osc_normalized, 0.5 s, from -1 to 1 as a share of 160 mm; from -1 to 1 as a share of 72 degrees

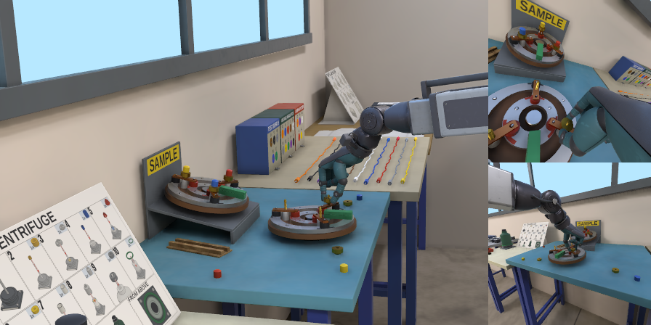R 630 -242 924, 11 17 -98, 81 -59 -1, 2, tips 16 32 121, 15 65 123, 7 32 70, -8 29 64, -17 31 57. Base. Camera 368 1379 1369, 28 -94 -21, -96 -27 -4

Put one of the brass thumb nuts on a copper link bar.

[-0.002, 0.000, 0.000, -0.002, -0.004, -0.713, 1.00, -0.009, -0.007, 0.001, 0.000, 0.000, 0.000, 0.000, 0.000, 0.000, 0.000, 0.000, 0.000, 0.000, 0.000, 0.000, 0.000, 0.000, 0.000]
